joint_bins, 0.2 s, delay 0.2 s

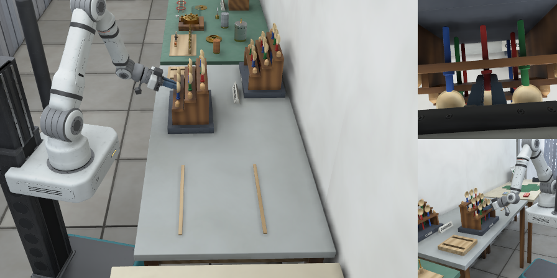R joints -81 32 125 -103 60 156, 325 472 990, 89 24 -39, -26 97 0, 11. Torso joints 517. Base. Camera 810 -1127 1969, -17 78 -60, 98 21 0

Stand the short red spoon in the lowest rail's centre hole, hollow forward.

128 128 128 128 128 128 53 128 128 128 128
